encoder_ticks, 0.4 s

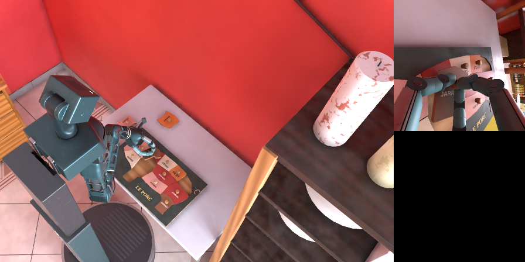R joints -36 -10 124 -30 -83 138, 387 15 79, 34 -72 -60, -62 -66 43, 7, tips 0 -16 151, 4 3 146, -13 8 151. Torso joints 685. Base. Camera -202 -645 1736, 42 30 -86, 68 -73 8
1637,1932,3454,1710,1104,3614,7,0,-16,151,4,3,146,-13,8,151,685,0,0,2048

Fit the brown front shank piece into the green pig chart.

1407,1724,3590,1671,1113,3700,0,0,-7,147,4,2,145,-2,1,145,685,0,0,2048
